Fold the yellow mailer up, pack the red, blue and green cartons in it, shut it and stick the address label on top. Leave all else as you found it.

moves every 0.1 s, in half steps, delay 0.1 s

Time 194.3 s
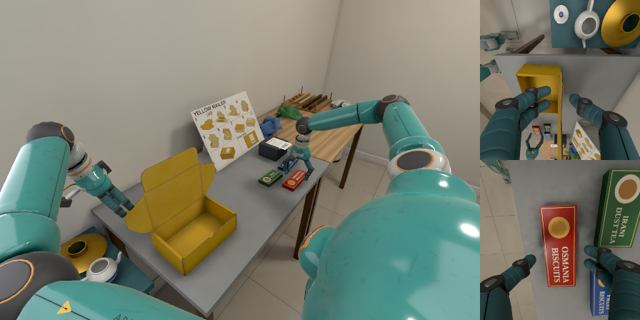C532 R568659475500600500421500561073t500454646i512544647m488545647e622568436 L427609371521594526423499564028t500523645i512478647m488478646e447566289

R502522500t500501500i500501500
R500508500t500499500m500501500
hold
Rt500503500i500497500m500498500
Rt500511500i500489500m500489500
Rt500512500i500488500m500488500
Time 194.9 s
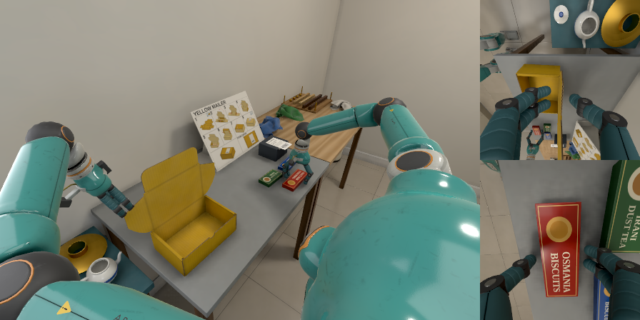C532 R568662475500600500421500561070t500456645i512543647m488543647e622569436 L427609371521594527423499564028t500523645i512478647m488478646e447566289

Rt500512500i500488500m500488500
Rt500506499i500496499m500496499
Rt500516496i500488498m500488498
Rt500529490i500479494m500479494
Rt500532488i500475493m500475493
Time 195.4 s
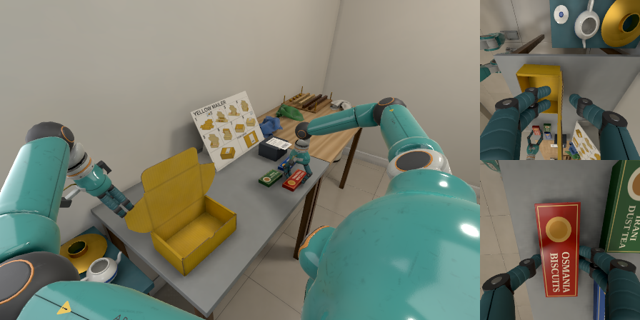C532 R568662475500600500421500561051t500466645i512534646m488534647e622569436 L427609371521594527423499564028t500523645i512478647m488478646e447566289

Rt500532489i500473493m500473493
Rt500531489i500474493m500474493
Rt500529490i500475493m500475493
Rt500529491i500476494m500476494
Rt500528491i500477494m500477494
hold
Rt500527491
hold
L502498498
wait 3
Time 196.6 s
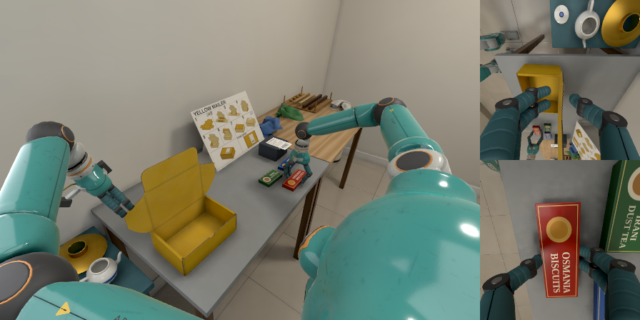C532 R568662475500600500421500561049t500467645i512533646m488533646e622569436 L427608370521594527423499564028t500523645i512478647m488478646e447566289

R500476500
R500448500
R496424498e515464491
R491414489e513462491
R480412480
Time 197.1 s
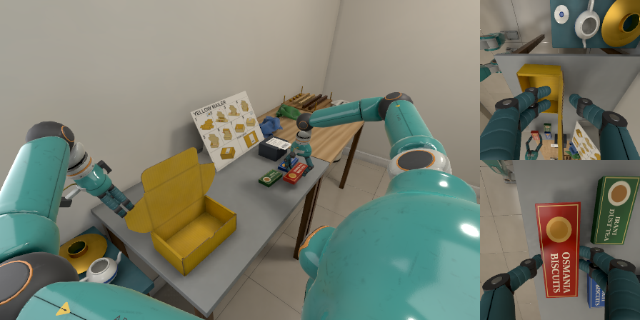C532 R567647474500600501420500561049t500467645i512533646m488533646e625562434 L427608370521594527423499564028t500523645i512478647m488478646e447566289

R467422469
R448446455498502500500
R435472444
R427492440
R425498439
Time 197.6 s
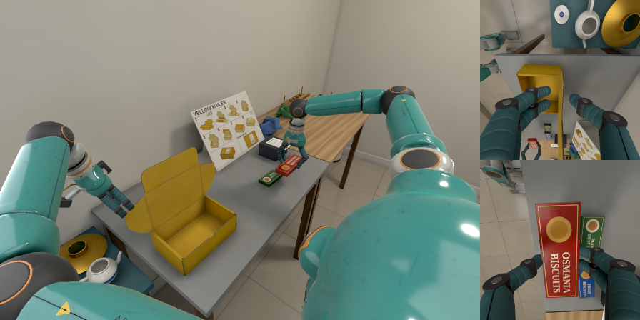C532 R554635461500600500421500561049t500467645i512533646m488533646e621560435 L427608370521594526423499564028t500523645i512478647m488478646e447566289

R425500437e449504514
R425500437
R425500437500502502500
R425498437
R425500437
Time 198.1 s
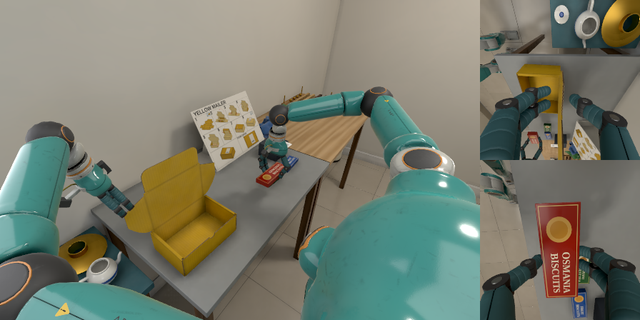C532 R533634444500600500422500562049t500467645i512533646m488533646e606562438 L427608370521594527423499564028t500523645i512478647m488478646e447566289

R425500437
R425500437e428504500
R427500438e424502496
R427498440498502502500e422506491
R427500440e421506487
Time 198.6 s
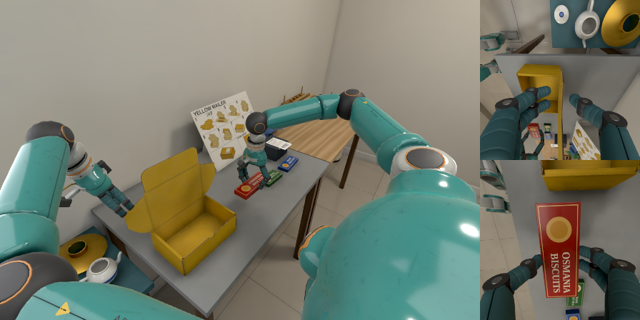C532 R513634427500600500422500562049t500467645i512533646m488533646e586564437 L427608370521594526423499564028t500523645i512478647m488478646e447566289

R425498437e419508483
R427500438e419510479
R425500439
R427500440502502500500
R427498438
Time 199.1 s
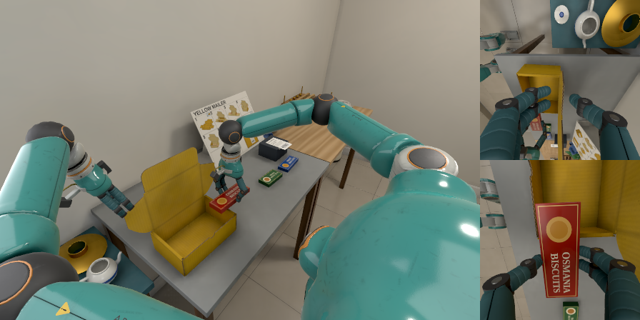C532 R493634410500600500422500563049t500467645i512533646m488533646e564567431 L427608370521594526423499564028t500523645i512478647m488478646e447566289

R425498437
R425500437
R429500440e428502448
R442500451e444498455
R459498464500502502500
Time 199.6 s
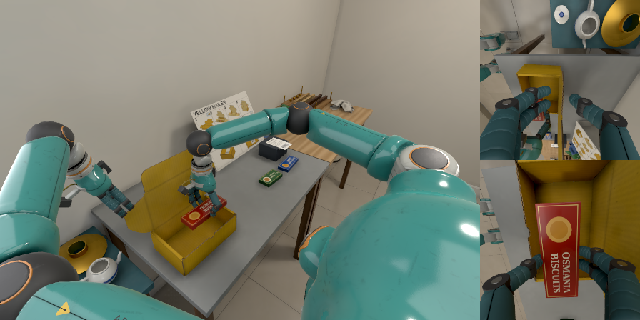C532 R474634394500600500423500563049t500467645i512533646m488533646e545568418 L427608370521594526423499564028t500523645i512478647m488478646e447566289

R479500482
R492498495500500502500
hold
hold
R495522508
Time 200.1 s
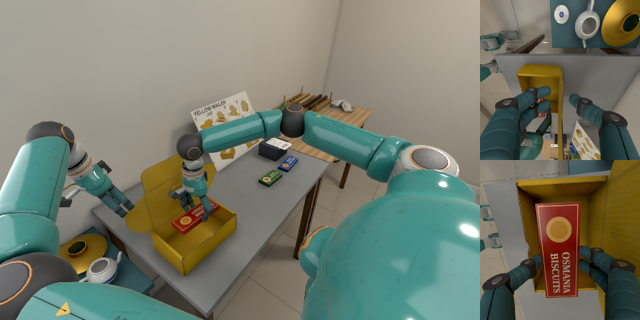C532 R472634391500600500423500564049t500467645i512533646m488533646e542569415 L427608370521594527423499564028t500523645i512478647m488478646e447566289

R491546513
R493568511
R496574506
R500578502
R500572500e493536489
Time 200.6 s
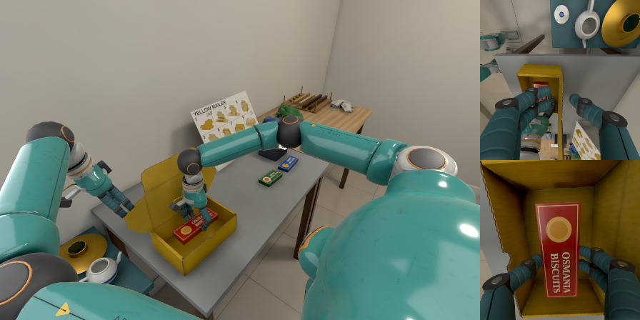C532 R470651394500600500423500564049t500467645i512533646m488533646e541579414 L427608370521594526423499564028t500523645i512478647m488478646e446566289

R500560498
R500542500t500520495i500483496m500483496
R502522500t500507499i500494499m500494499
Rt500499500i500501500m500501500
R500502500t500498500i500502500m500502500
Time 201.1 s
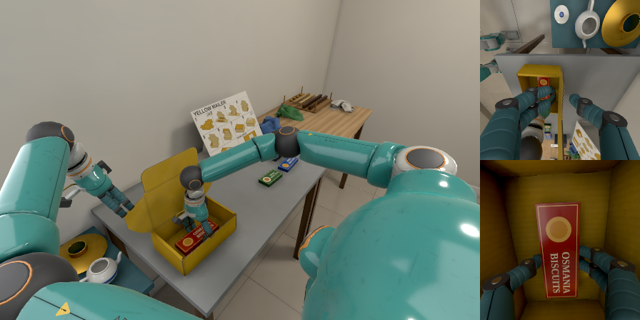C532 R470661394500600500423500564052t500466645i512534646m488534646e540584412 L427608370521594527423499564028t500523645i512478647m488478646e447566289

Rt500498500i500503500m500503500
Rt500497500i500504500m500504500
Rt500495500i500504500m500505500
Rm500503500
hold
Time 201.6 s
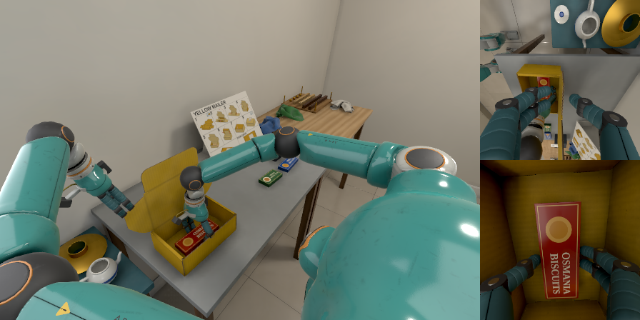C532 R470661394500600500423500564062t500460645i512539646m488539646e540584412 L427608370521594526423499564028t500523645i512478647m488478646e447566289

hold
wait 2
R500478500
R500452502m500501500
R500426502
R506412499500498498500t500498500i500502500m500502500
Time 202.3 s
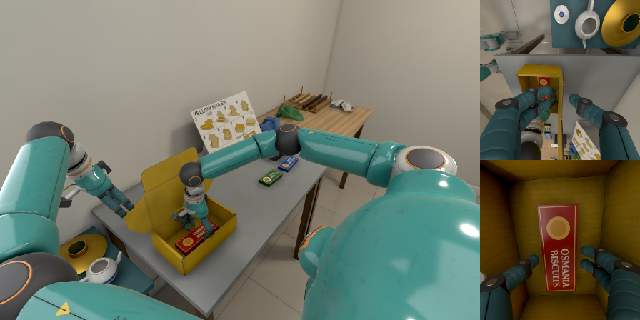C532 R470654394499600500423500564063t500459645i512540646m488540646e541579414 L427608370521594527423499564028t500523645i512478647m488478646e447566289

R520408504500496498500e518440520
R537418513500492500500t500496500i500504500m500504500
R553446535502482500500m500503500
R564474552504472498500t500497500i500504500m500504500
R567492562504466498500t500497500m500503500
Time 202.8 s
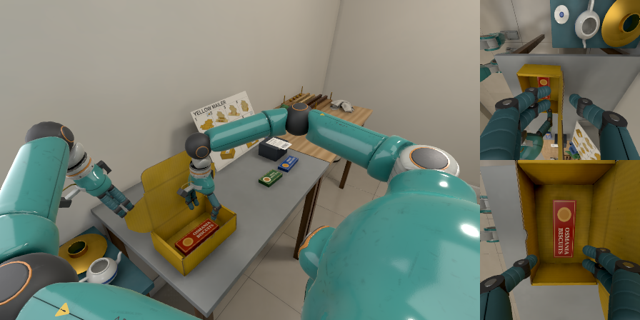C532 R479634399499600502417498556070t500456645i512543646m488543646e552568423 L427608370521594527423499564028t500523645i512478647m488478646e447566289

R567496564504464500500t500497500i500503500m500503500
R569498564504464500500t500496500i500504500m500504500e573486538
R569498564506464501500
R569498566506464501500t500496500i500504500m500504500
R567500566504464498500
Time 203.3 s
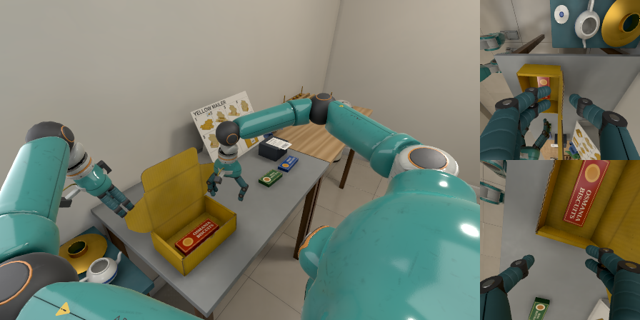C532 R498633416497600506403495525080t500451645i512548646m488548646e573565434 L427608370521594527423499564028t500523645i512478647m488478646e447566289

R568500568504464498500t500495500i500505500m500505500
R566500568506466501500t500498500i500503500m500503500
R566504572506468501500t500495500i500505500m500505500
R564504574504468498500t500498500i500502500m500502500e572490506
R562506576504470498500t500495500i500505500m500505500e570488502
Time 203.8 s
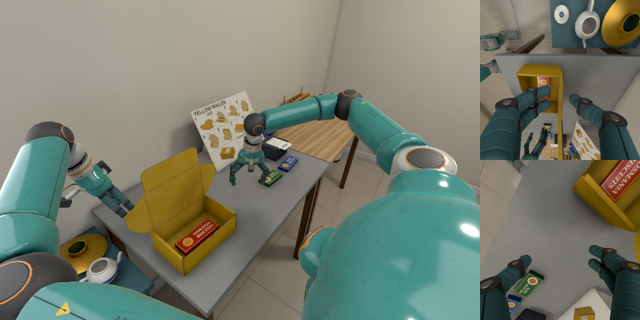C532 R516634436494599509400495492091t500446645i512553646m488553647e594563438 L427608370521594527423499564028t500523645i512478647m488478646e447566289

R562506576504470500500t500498500i500502500m500502500
R564508576504470500500t500494500i500506500m500506500
R562506576504470500500t500498500i500502500m500502500
R562504576506472501500t500494500i500506500m500506500
R562506576506472501500t500498500i500502500m500502500
